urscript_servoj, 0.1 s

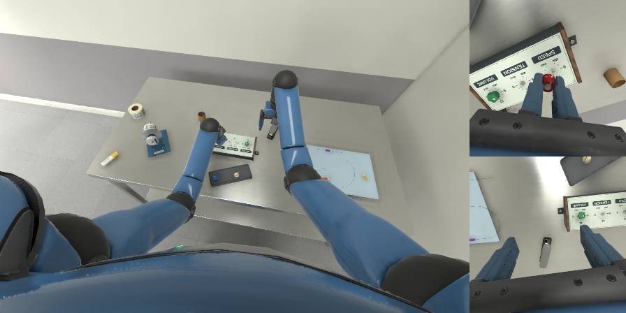R joints -12 40 76 0 -115 12, 631 -100 268, 0 0 -100, 0 100 0, 94. L joints -8 21 77 -1 -73 -31, 648 142 119, 41 -3 -91, 58 78 23, 19. Torso joints 831. Camera 98 7 891, 51 5 -86, 10 -99 0
servoj([-0.2073, 0.6907, 1.3208, -0.0001, -2.0100, 0.2065]) # right
rq_move(0) # right
servoj([-0.1375, 0.3589, 1.3423, -0.0227, -1.2805, -0.5427]) # left
rq_move(204) # left
set_torso([0.831])

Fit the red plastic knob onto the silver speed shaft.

servoj([-0.2072, 0.6899, 1.3226, 0.0001, -2.0110, 0.2064]) # right
servoj([-0.1265, 0.4023, 1.2473, -0.0210, -1.2184, -0.5705]) # left
rq_move(255) # left
